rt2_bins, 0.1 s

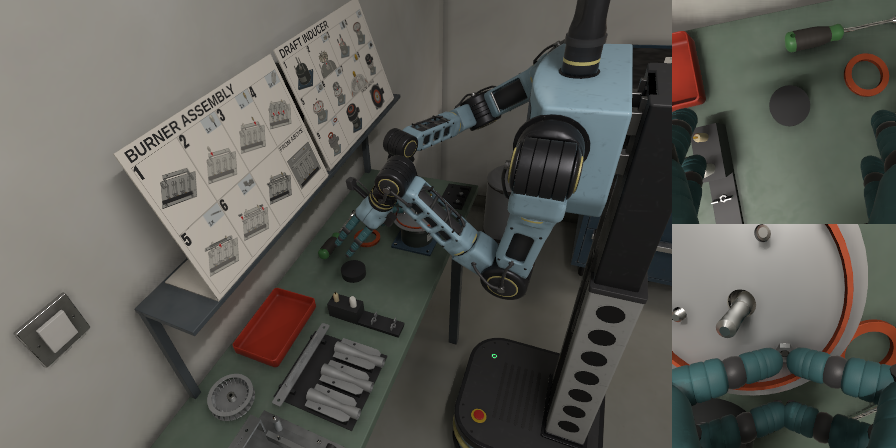R 434 -40 88, 6 -5 -100, 63 78 0, 2, tips 19 -8 109, 19 9 109, -19 5 107, -19 -5 107. L 447 186 185, 48 -12 -87, -25 -97 0, 112, tips 19 66 131, 19 -66 131, -19 -66 131, -19 66 132. Base. Camera 49 920 876, 42 -66 -62, -89 -44 -13

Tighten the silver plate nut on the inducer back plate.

0 128 128 128 128 127 123 255 128 128 128 128 128 128 128 128 128 128 128 128 128 128 128 128 128 128 0 128 128 128 128 128 128 128 128 128 128 128 128 128 128 128
